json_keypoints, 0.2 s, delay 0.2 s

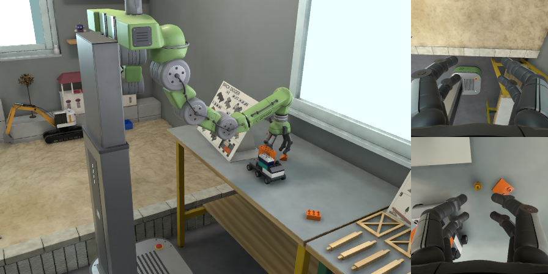R 604 -204 61, 0 0 -100, 99 -16 0, 40, tips 18 -28 147, 18 28 147, -18 28 147, -18 -28 146. L 169 711 205, 0 0 -100, 100 1 0, 72, tips 18 44 147, 18 -44 146, -18 -43 147, -18 43 147. Base. Camera -450 -1380 798, 46 79 -40, 87 -49 2
{"right": {"points": [603.8, -204.3, 180.8, 574.1, -199.3, 60.8, 633.2, -209.2, 60.7], "thumb": [18.0, -27.9, 146.6], "index": [18.4, 28.0, 146.6], "middle": [-18.4, 27.5, 146.5], "ring": [-18.4, -28.0, 146.5]}, "left": {"points": [169.3, 711.0, 324.5, 215.3, 711.6, 204.5, 123.2, 710.2, 204.5], "thumb": [18.4, 43.9, 146.7], "index": [18.4, -44.2, 146.4], "middle": [-18.4, -43.4, 146.8], "ring": [-18.4, 43.4, 146.8]}, "base": [0.0, 0.0, 0.000]}

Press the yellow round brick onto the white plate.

{"right": {"points": [602.9, -192.7, 163.8, 573.7, -185.8, 43.8, 631.9, -199.3, 43.8], "thumb": [18.0, -28.6, 146.6], "index": [18.4, 27.8, 146.6], "middle": [-18.4, 27.0, 146.7], "ring": [-18.4, -27.7, 146.5]}, "left": {"points": [169.1, 711.0, 324.5, 215.1, 711.6, 204.5, 123.3, 710.2, 204.4], "thumb": [18.4, 43.7, 146.7], "index": [18.4, -44.0, 146.4], "middle": [-18.4, -43.7, 146.8], "ring": [-18.4, 43.7, 146.8]}}
